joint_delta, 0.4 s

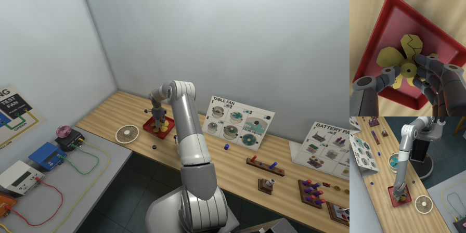R joints 19 62 18 72 -37 56 20, 730 -102 48, 2 -1 -100, 86 -51 2, 35, tips 0 -28 176, 30 25 178, 0 30 179, -30 24 177. Torso joints 830. Base. Head -27 46. Camera 12 120 891, 62 -31 -72, -45 -89 0

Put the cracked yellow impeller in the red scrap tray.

R499504499499501495501505t500497500i500504500m500503500r500504500 B500500500
